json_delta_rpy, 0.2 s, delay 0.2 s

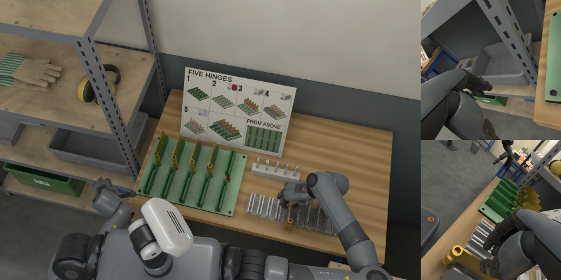R 391 -352 116, 0 1 -100, 16 99 1, 14, tips 16 32 123, 25 62 125, 6 62 125, -13 40 67. L 385 295 56, 0 0 -100, -82 -57 0, 96, tips 17 13 122, 29 -106 123, 6 -107 125, -18 -107 121. Base. Camera -193 -179 1537, 50 8 -86, 11 -99 -3

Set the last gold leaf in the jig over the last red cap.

{"right": {"position": {"x": 0.1, "y": -2.0, "z": -14.5}, "grip": 0.16}}
